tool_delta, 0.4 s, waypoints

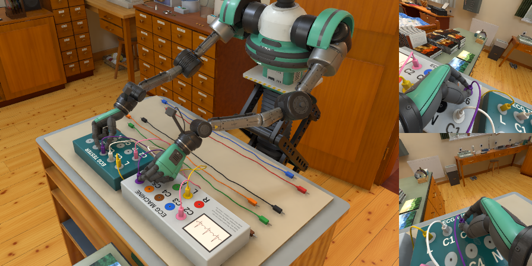R -313 706 983, 5 71 -70, -99 -4 -11, 0, tips 17 36 124, 16 57 125, 7 45 63, -11 43 56, -22 42 51. L -157 697 823, -75 66 11, 14 0 99, 0, tips 15 -38 124, 16 -58 125, 7 -45 63, -10 -43 56, -22 -41 51. Camera 1613, 1 55 83, 100 -2 0

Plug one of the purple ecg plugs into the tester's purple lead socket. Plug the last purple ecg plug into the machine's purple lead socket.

R499498500500501499501t500499500i500501500m500500500r501499500l500500500 L499500500500500500501t500501500i500499500m500500500r500501500l500500500
